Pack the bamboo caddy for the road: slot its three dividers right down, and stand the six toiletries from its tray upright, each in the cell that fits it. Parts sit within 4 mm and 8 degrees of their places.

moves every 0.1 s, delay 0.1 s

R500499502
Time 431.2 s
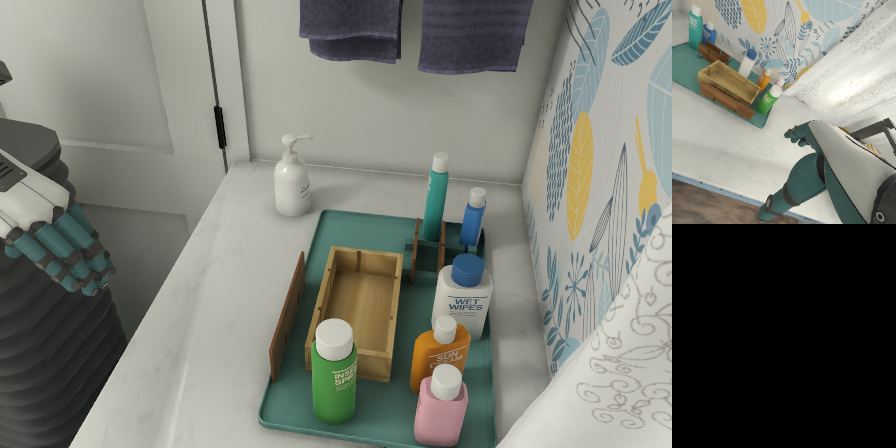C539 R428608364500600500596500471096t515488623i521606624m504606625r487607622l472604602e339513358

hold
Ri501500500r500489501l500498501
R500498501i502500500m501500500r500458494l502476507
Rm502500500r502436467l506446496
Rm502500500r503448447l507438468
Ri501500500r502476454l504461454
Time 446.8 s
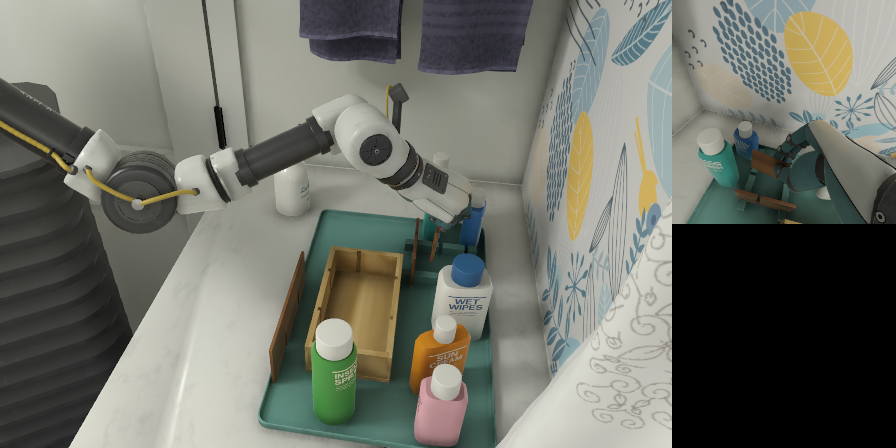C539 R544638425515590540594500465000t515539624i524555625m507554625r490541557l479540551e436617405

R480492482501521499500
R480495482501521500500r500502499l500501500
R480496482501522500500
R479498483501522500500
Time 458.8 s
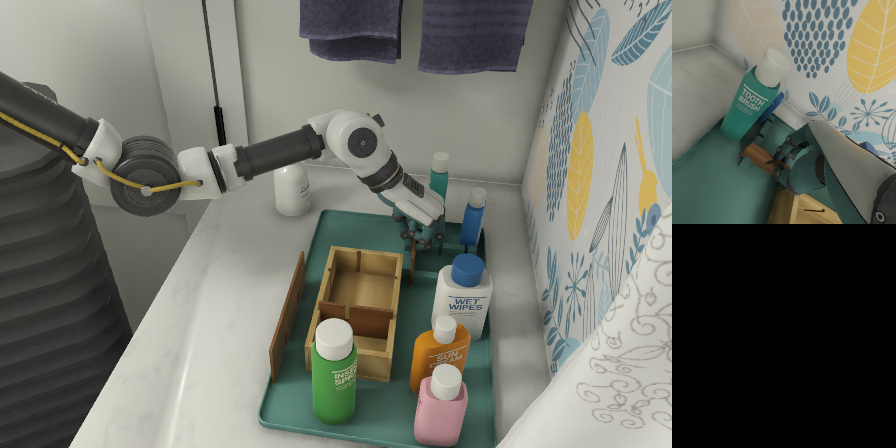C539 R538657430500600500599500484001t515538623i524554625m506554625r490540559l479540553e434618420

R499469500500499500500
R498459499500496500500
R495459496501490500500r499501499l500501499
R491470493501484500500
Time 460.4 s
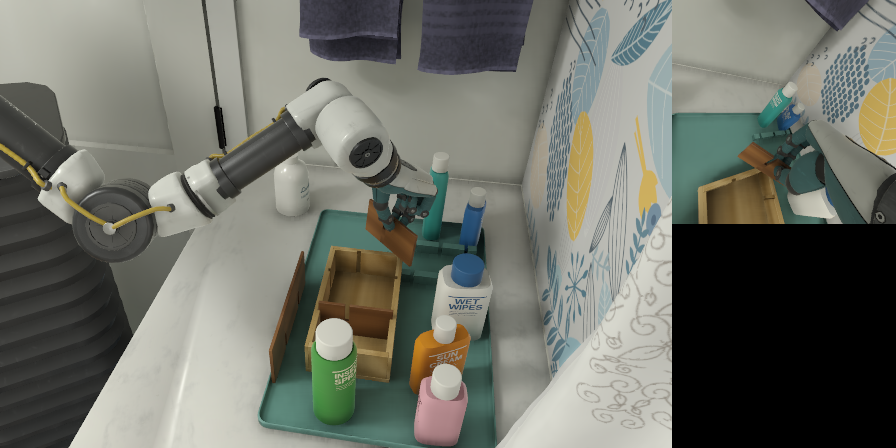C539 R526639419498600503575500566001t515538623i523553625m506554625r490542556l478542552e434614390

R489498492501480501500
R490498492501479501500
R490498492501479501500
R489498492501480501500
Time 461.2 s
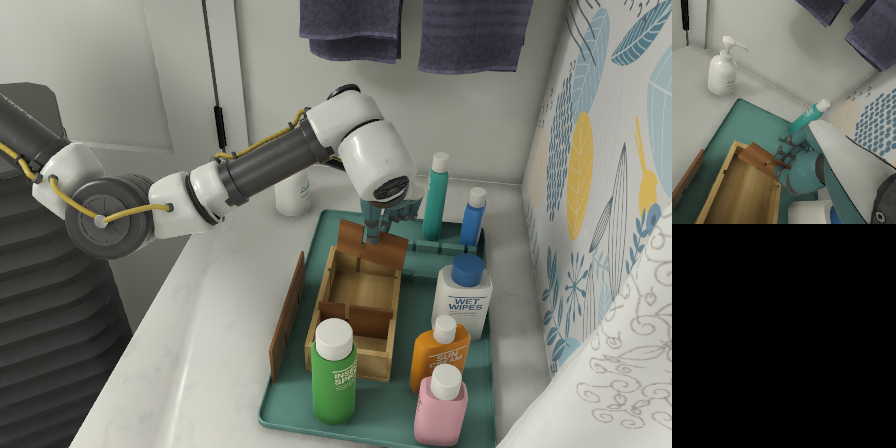C539 R519639412495600503530499595001t515538623i523553625m506554625r490542556l478542552e439607385

R492502495500486501500
R494503497500491500500
hold
R497499500500499500500
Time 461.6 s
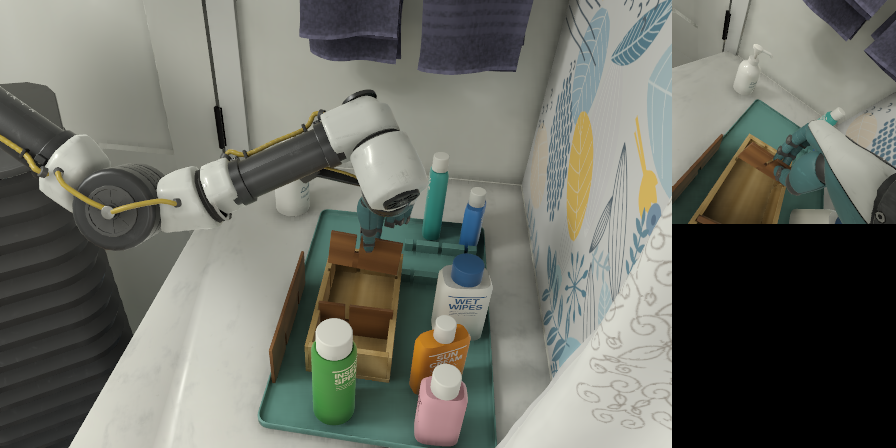C539 R517641410494600502516499599001t515538623i523553625m506554625r490542556l478542552e440605386

hold
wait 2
R499500500500500499500
R498501500501500498500
R498502500502500498500
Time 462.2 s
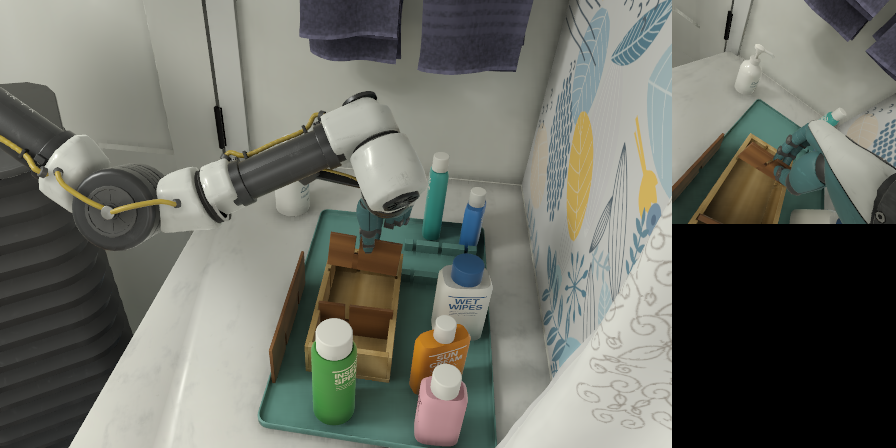C539 R517641410494600502516498599001t515538623i523553625m506554625r490542556l478542552e440605385

R498501500
R498503500
R499504501501500500500
R499503501
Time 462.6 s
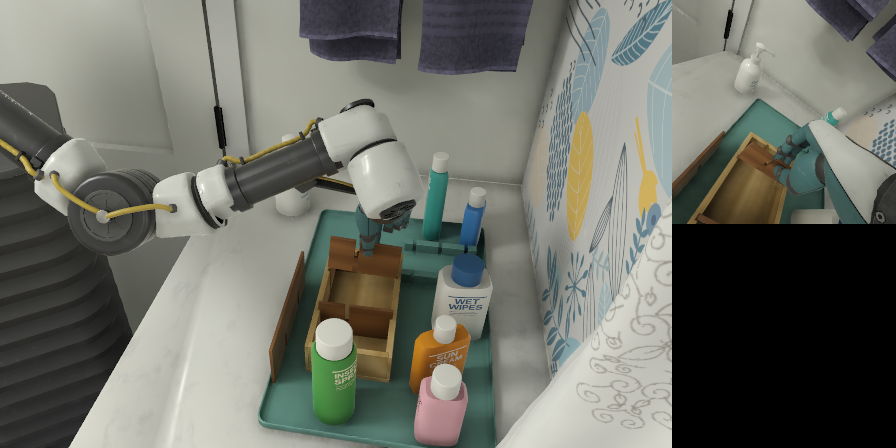C539 R517643410495600504516497599001t515538623i523553625m506554625r490542556l478542552e439606384

R500501501500500498500
R497502500499500496500
R495503500499500494500
R495502500
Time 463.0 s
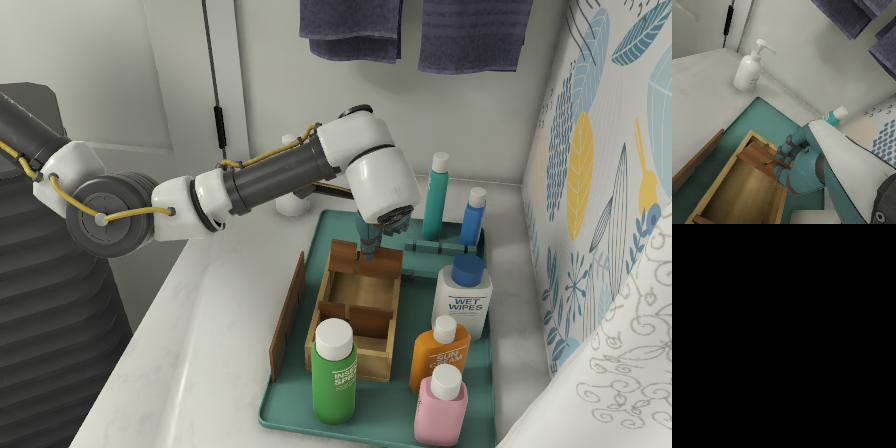C539 R517645410499600504516496599001t515538623i523553625m506554625r490542556l478542552e437608383

hold
R498498501
hold
Rt502509497m499495497r500501499l500500499
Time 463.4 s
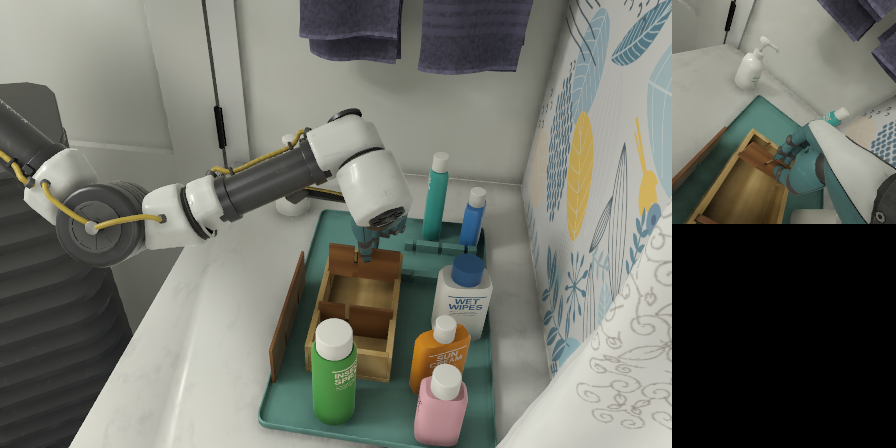C539 R516645410501600504516496599001t515538623i523553625m506554625r490542556l478542552e436608382

hold
hold
hold
R499503501
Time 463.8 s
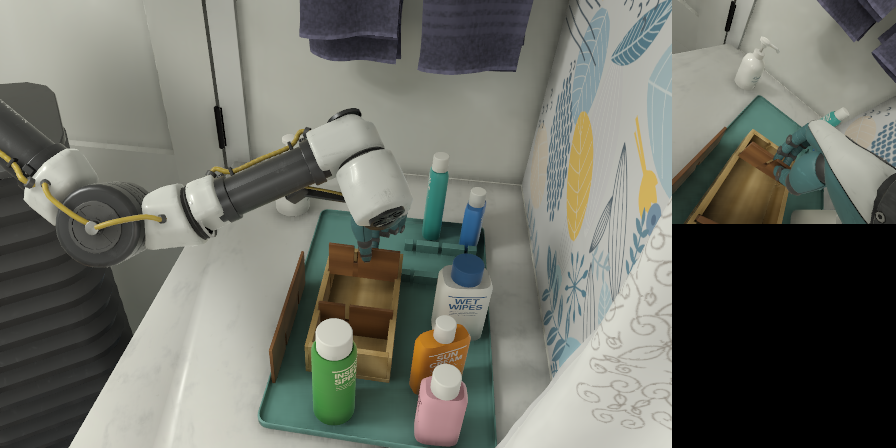C539 R516645410501600504516496599001t515538623i523553625m506553624r490543555l478542551e436608382

R499508501500500499500
R498515501
R497519501
R498519501
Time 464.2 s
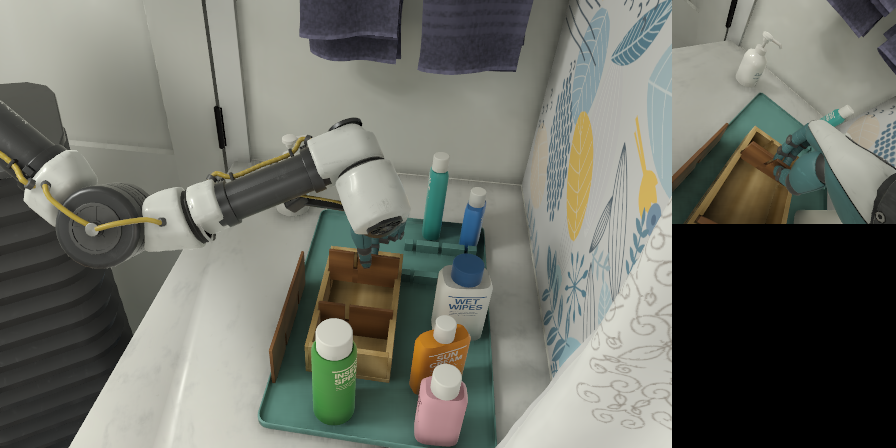C539 R516651410502600504516496599001t515538623i523553625m506553624r490543555l478542551e435610382

R498514501499500499500
R499507501
R498504501
hold
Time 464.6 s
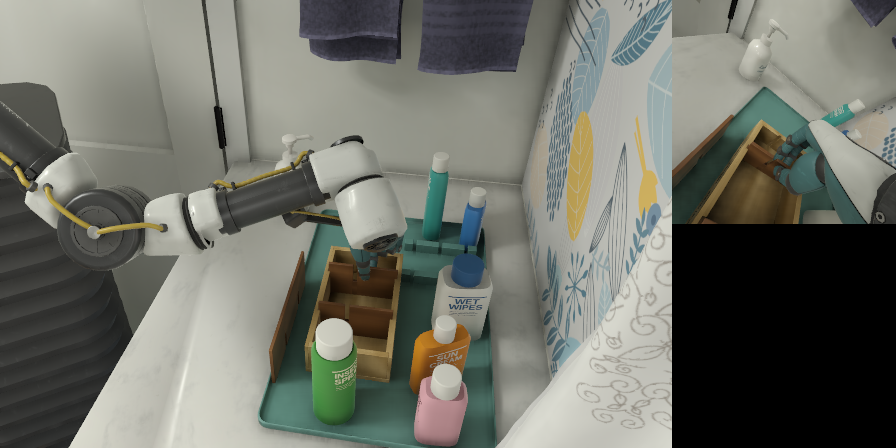C539 R516655410502600503516497599001t515538623i523553625m506553624r490543555l478542551e435611384

hold
Rt501507498i499496499m500497499
Rt500502500i500499500m500499500
R498498500t500499500i500501500m500501500
R498497500t500497500i500503500m500503500
R498491500t500496500i500505500m500505500
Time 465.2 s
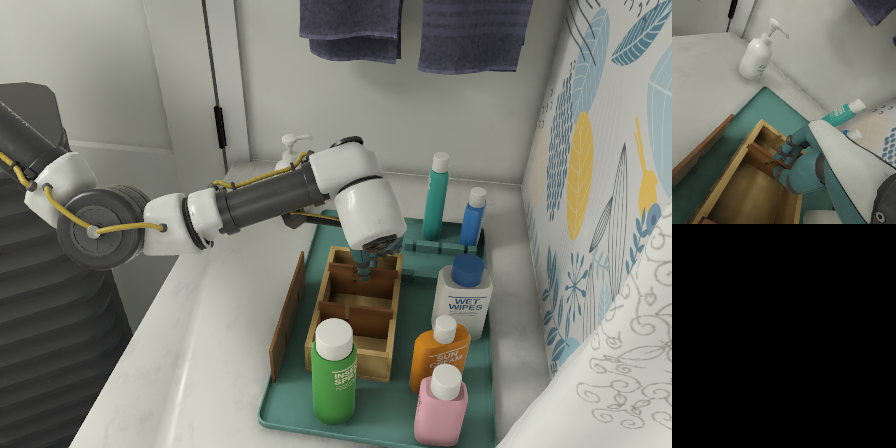C539 R516655410502600503516497599003t515536624i523554625m506554625r490543555l478542551e435611383

R498484500500501500500t500496500
R496476498500505499500t500498500i500505500m500505500r500499502l500499501
R492473496500510499500t500499500i500504500r500498506l501498505
R487478494500516499500t500499500m500503500r500499505l501499504
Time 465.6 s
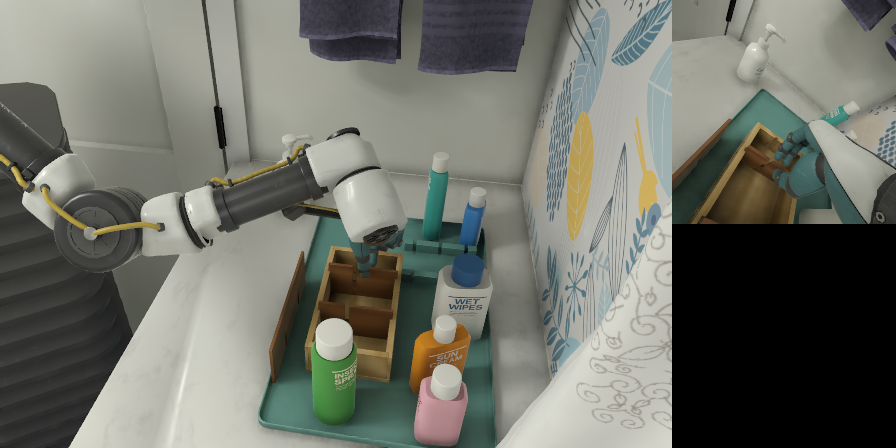C539 R516650410503600503520497598012t515533624i523560625m506560625r490542556l478541551e432611378

R485486493499520499500r500499507l501499506
R484493493499521499500m500501501
R484495493499522499500r500499505l500499504
R484497493499522499500r500500502l500500502
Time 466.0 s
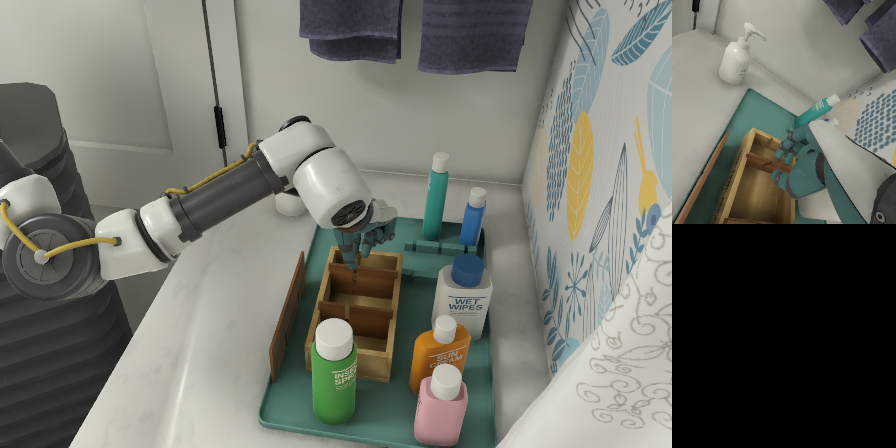C539 R510645407505600501544497590015t515532624i523562625m506562625r490540564l479539558e422610364

R485498493499522499500
R485498493499521499500r500500501
R485498493499521499500
R485498493498522499500
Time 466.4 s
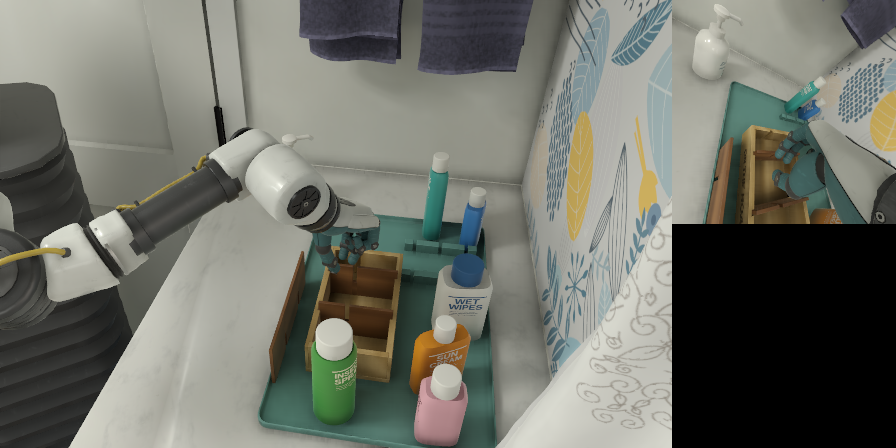C539 R505645403506600498568498573015t515532624i523562625m506562626r490540566l478539559e413606353

R485499493498522499500
R485499494499522500500
R485499493499522500500
R486499493499522500500
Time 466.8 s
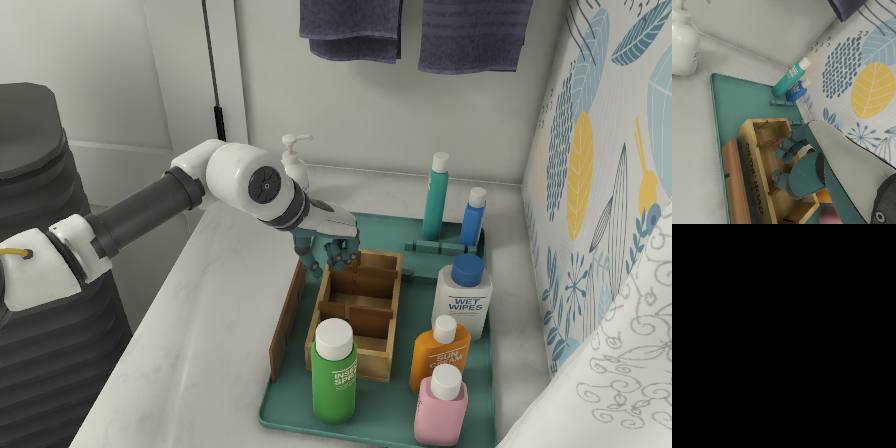C539 R499645400506600494586498551015t515532624i523562625m506562626r490540566l478539559e408602347

R486499493498522500500
R486499493498522500500
R486499494498522500500
R486500493498522501500
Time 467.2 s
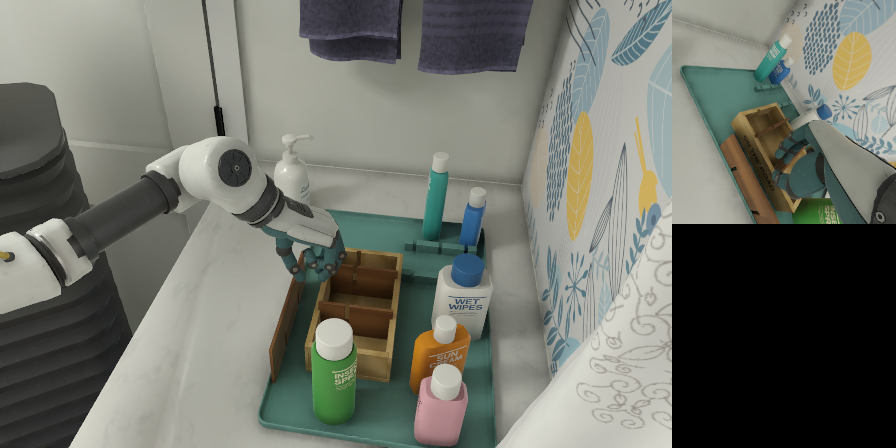C539 R494644397504599490597498524015t515532624i523562625m506562626r490540566l478539559e404604346

R486501493498522501500
R486502493498521501500
R488503495498519501500
R491505496498514501500
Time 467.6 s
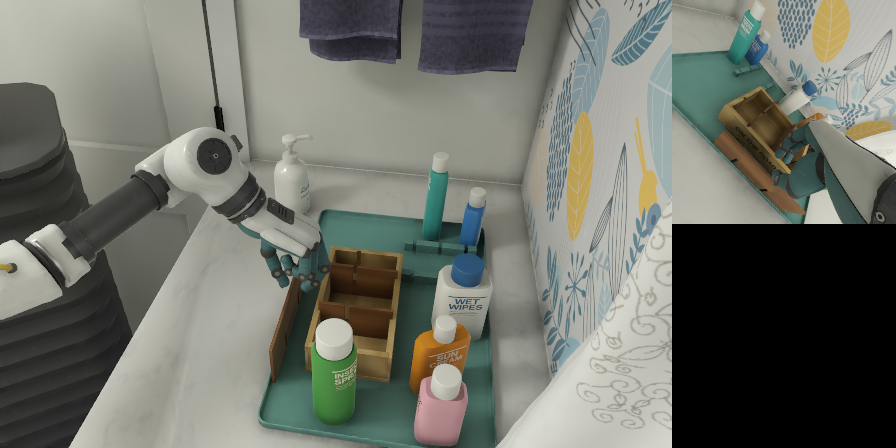C539 R488645393500599488600500495015t515532624i523562625m506562626r490540566l478539559e400615353

R494506498499509501500
R497504499499505500500
hold
hold
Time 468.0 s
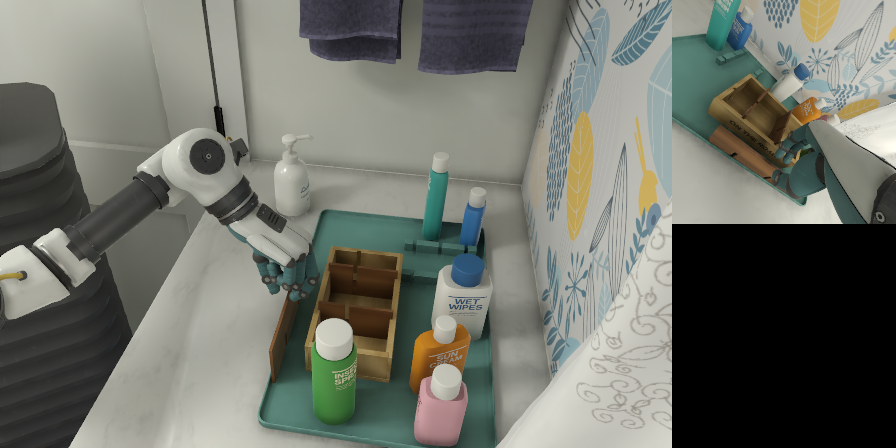C539 R486647392498599487599500483015t515532624i523562625m506562626r490540566l478539559e399620358

hold
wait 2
R500499502
R501499502
R501499502
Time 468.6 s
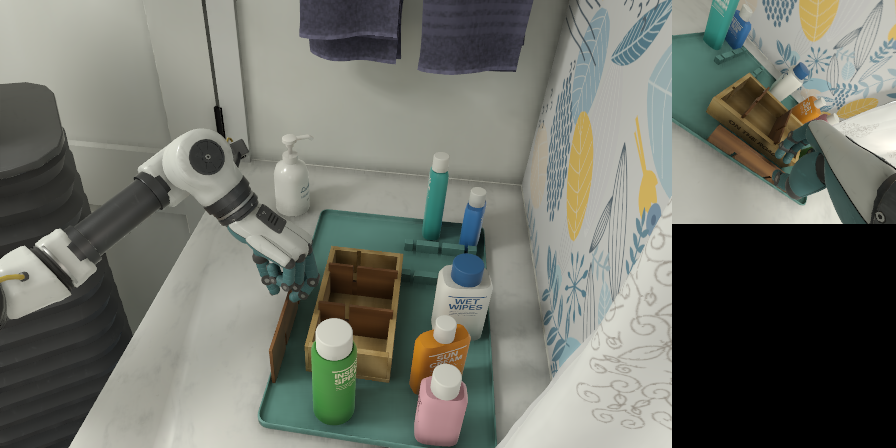C539 R486648392498599487599500483015t515532624i523562625m506562626r490540566l478539559e399620358

hold
hold
R500507502t500503501i500495500m500494500
R500514503499499500500
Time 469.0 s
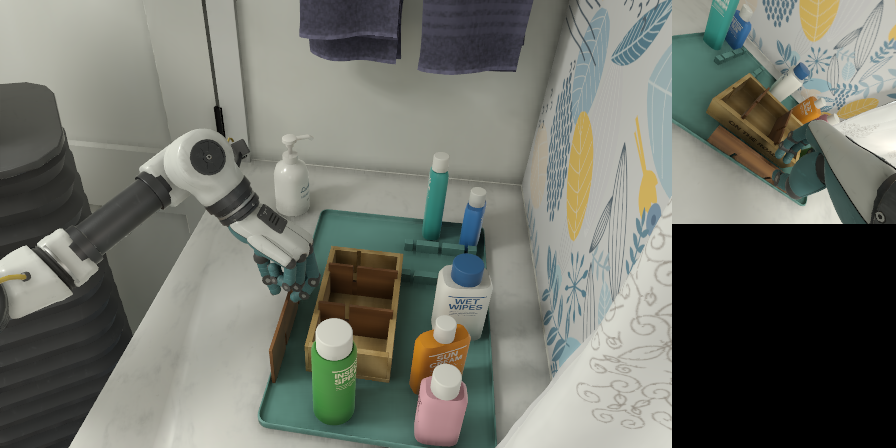C539 R486648392498599487599500483014t515532624i523561625m506561626r490540566l478539559e398621359

R500518503t500504500i500495500
R500515502t500506500i500495500m500494500
R500509501i500495500m500494500
Rt500505500i500495500
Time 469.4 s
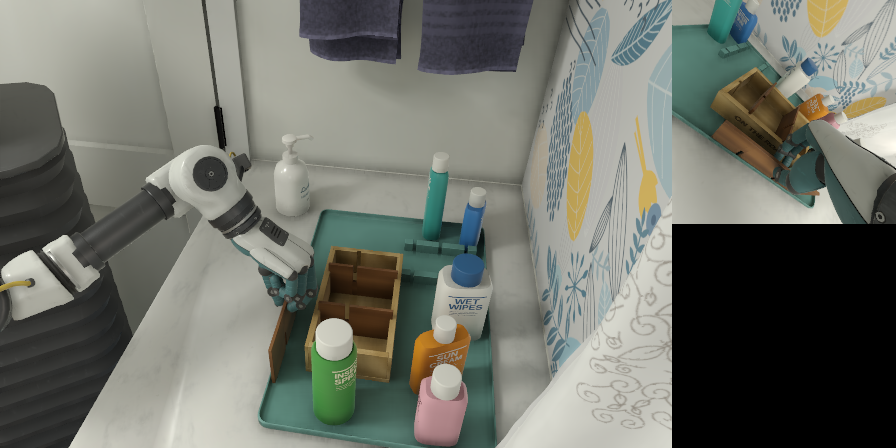C539 R486655393498599486599500484003t515537625i524555626m506554626r490540566l478539559e396626363

Rt501504498i500498499m500498498r500500499
Rt501511496i499497498m500496497r500500497l501500498
Rt502517493i498494497m500493495
Rt502517494i498493497r500500497l501500497
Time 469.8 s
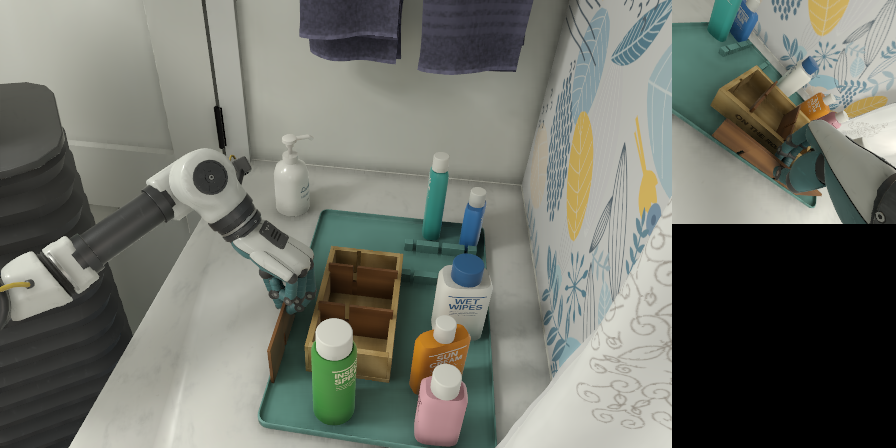C539 R486655393498599486599500484001t515538624i524554625m506554625r490540564l479539558e395626363

Ri498492497m499491496r500500497
Rr500500497l501500498
Rr500500497l500500498
R500496501r500500497l500500498
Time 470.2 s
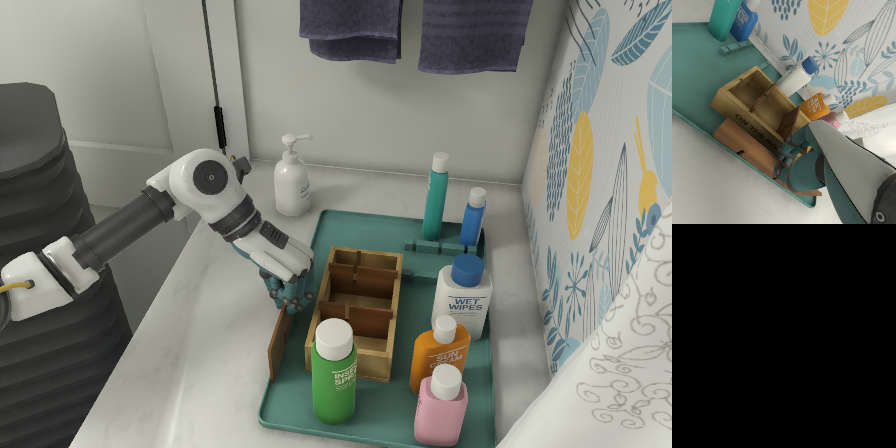C539 R486655393498599486599500484000t515538624i523554625m506553626r490540561l479540555e395626363

R500491501
R501480501r500501497l500501498
R501467502
R507457503
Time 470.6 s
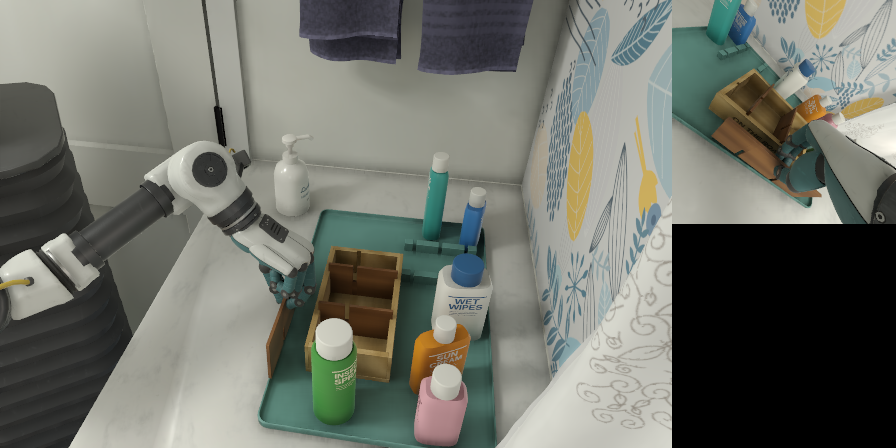C539 R487650392498599486599500484000t515538624i523554625m506553625r490540558l479540553e397624362

R516453505r500501499l500501498
R530461507
R542475509
R545490511r499501499
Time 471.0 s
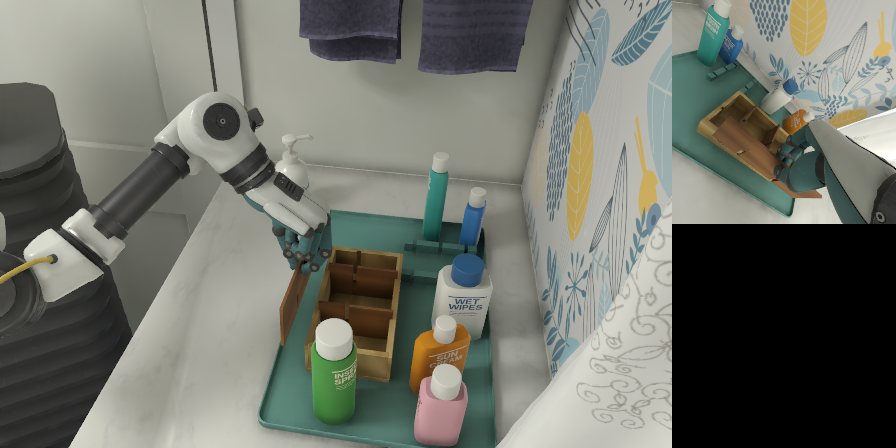C539 R497634394498599486599500484000t515538624i523554625m506553625r490541557l478541551e412621368

R539498510
R528502508
R516503504
R506502502
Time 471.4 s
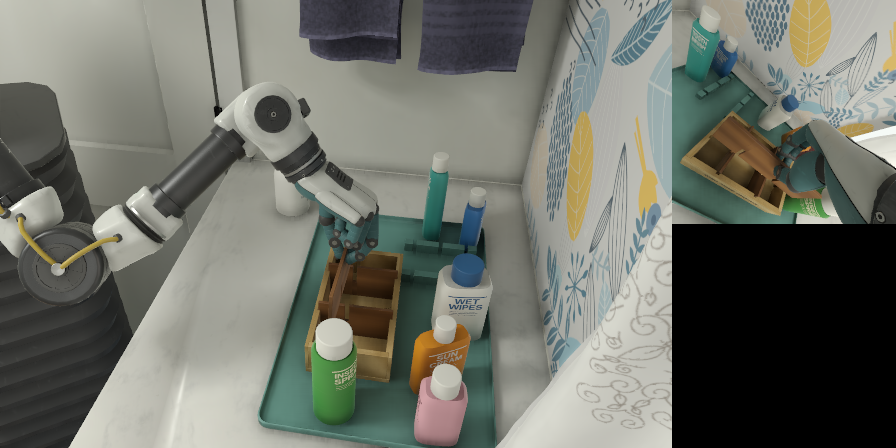C539 R509635397497599486599501484000t515538624i523554625m506553625r490542556l478541551e420624382

R501500500
hold
hold
hold
hold
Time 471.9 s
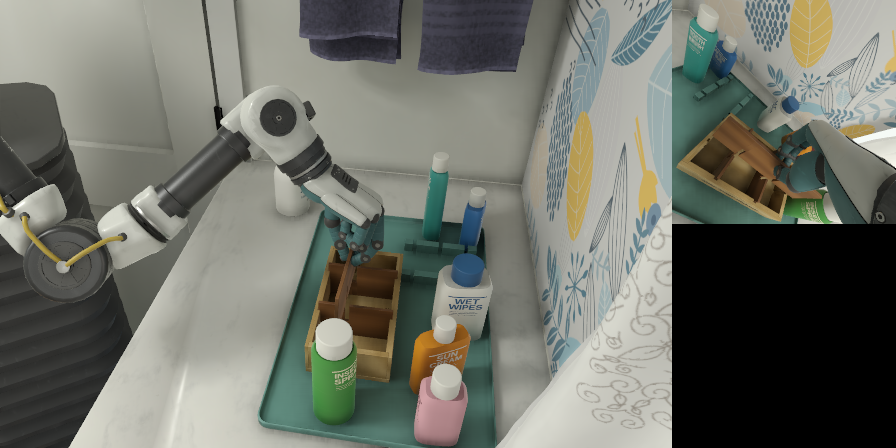C539 R510635397498599486599500484000t515538624i523554625m506553625r490542556l478541551e420625383

R499498501
hold
R498497501
hold
Rt501516494r500501499
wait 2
R499499501499499500500
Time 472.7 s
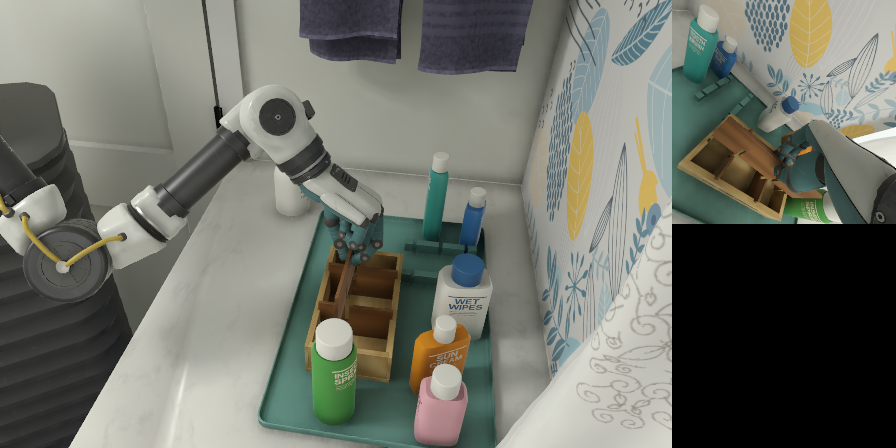C539 R510635397498599486599500484000t515538624i523554625m506553626r490543556l478541551e420625383

R499500501499497499500
R499501502498496498500
R499501502498496498500
R499503502
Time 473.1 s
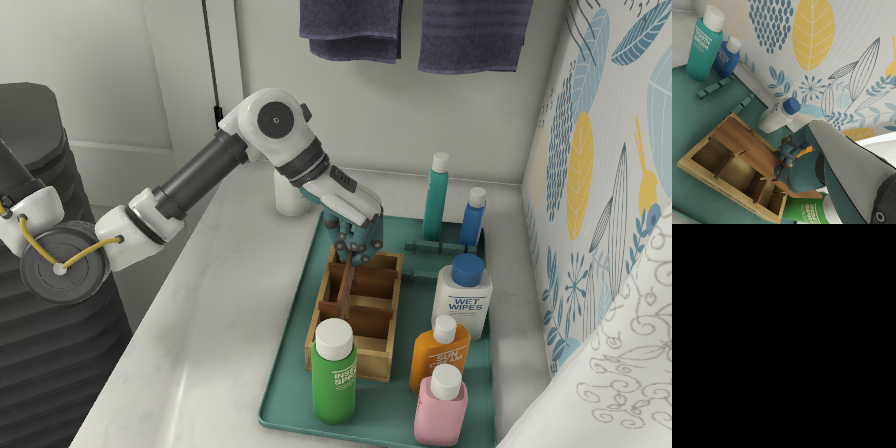C539 R510636397500599484599498488000t515538624i523554625m506553626r490543556l478541551e419625383

R499506502
R499507501
R499505501499500500500
R499502500
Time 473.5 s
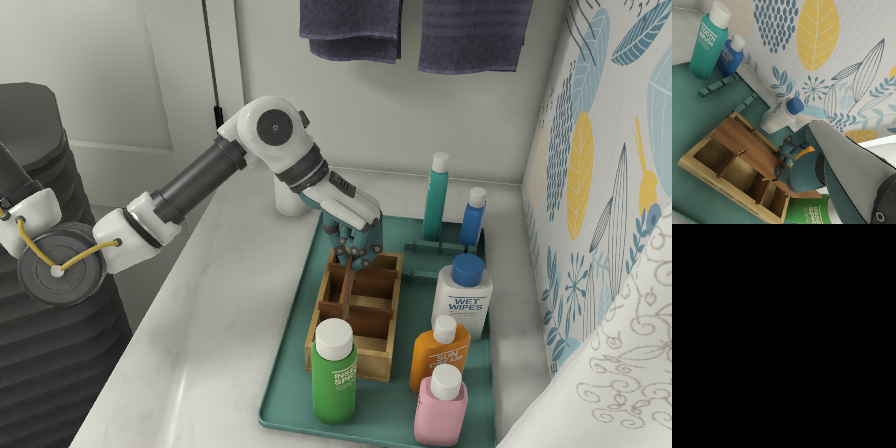C539 R510639398500599483599498489000t515538624i523554625m506553626r490543556l478541551e418626383

hold
hold
R499498501i499493498
hold
hold
